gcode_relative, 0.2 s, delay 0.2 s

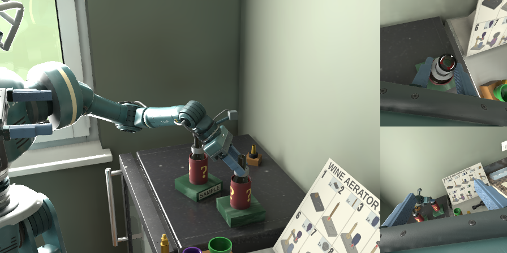R 380 11 497, 51 86 -7, 84 -51 -18, 110. L 414 565 160, 57 36 -74, 53 -85 0, 40. Base. Camera 1215 -411 877, -65 63 -42, 70 71 -2

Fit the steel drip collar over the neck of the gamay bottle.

T2 G91 G1 X0.1 Y0.0 Z-0.3 A-0.3 B0.1 C0.0 S60.3
